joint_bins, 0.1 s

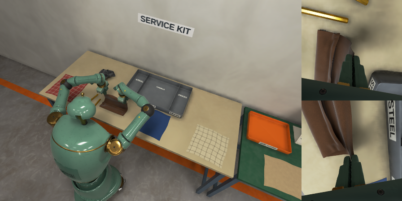R joints 137 24 -105 100 -101 98 -47, 539 -79 104, 13 0 -99, 99 -2 13, 2. L joints 115 30 -75 101 140 -133 29, 547 120 115, 14 1 -99, 99 -2 14, 2. Torso joints 157. Base. Camera -242 -561 1287, 59 19 -78, 38 -92 7

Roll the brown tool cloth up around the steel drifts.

129 130 130 138 126 126 137 9 130 131 127 138 128 131 134 0 128 128 128 128
